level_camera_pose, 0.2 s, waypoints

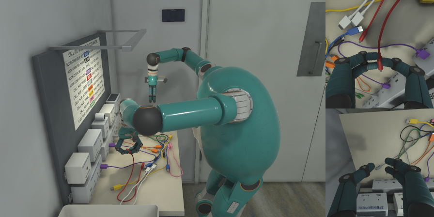R -65 499 1371, -4 100 1, -1 0 -100, 23, tips 0 -20 146, 12 19 146, -12 19 147. L -159 612 968, -4 100 6, -89 -1 -46, 4, tips 0 11 128, 12 -10 130, -12 -9 130. Base. Camera 682, 0 38 93, 100 1 0
R484625593496600501499500400023t500500500i500500500m500500500 L460653492496600506411499454004t500500500i500500500m500500500 B500500500

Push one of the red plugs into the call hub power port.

R483625593496600500499500400022 L460652505494600505426499432000t500481486i500515491m500517489
